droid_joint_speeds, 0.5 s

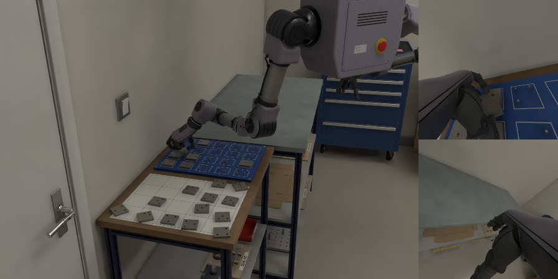R joints -41 69 129 15 -45 58, 362 -402 196, 0 0 -100, 100 0 0, 96, tips 15 -12 123, 26 105 124, 5 106 125, -16 106 122, -40 102 103. L joints 9 5 75 -28 -66 80, 502 396 40, 13 -7 -99, -34 -94 2, 28, tips 15 -17 109, 23 -75 109, 5 -45 63, -12 -43 56, -28 -40 51. Torso joints 653. Base. Camera -1032 1054 809, 82 -42 -40, -47 -88 -2

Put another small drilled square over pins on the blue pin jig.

[-0.01, 0.01, 0.00, -0.01, 0.01, 0.01, 0.00, 0.000, 0.000, 0.000, 0.000, 0.000, 0.000, 0.000, 0.000, 0.000, 0.000, 0.000, 0.000, 0.000, 0.000, 0.000, 0.27, -0.06, -0.35, 0.10, 0.34, -0.46, 0.86, 0.000, 0.000, 0.000, 0.000, 0.000, 0.000, 0.000, 0.000, 0.000, 0.000, 0.000, 0.000, 0.000, 0.000, 0.000, 0.000, 0.000, 0.000, 0.000]
